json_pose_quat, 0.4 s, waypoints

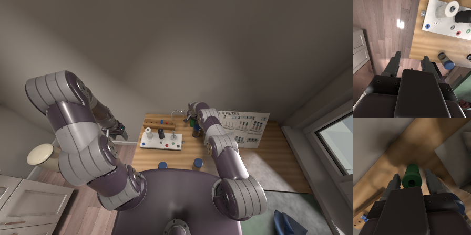R 624 -93 78, 16 -9 -98, -50 -87 0, 68. L 330 359 282, 1 1 -100, 0 -100 -1, 60. Base. Camera 17 6 938, 59 4 -81, 7 -100 0
{"right": {"position": [0.624, -0.093, 0.078], "rotation": [0.022, 0.962, -0.258, 0.087], "gripper": 0.068}, "left": {"position": [0.330, 0.359, 0.282], "rotation": [0.003, -1.000, 0.001, -0.005], "gripper": 0.060}, "base": [0.000, 0.000, 0.000]}

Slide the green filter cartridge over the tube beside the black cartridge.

{"right": {"position": [0.624, -0.092, 0.077], "rotation": [0.021, 0.962, -0.258, 0.088], "gripper": 0.034}}
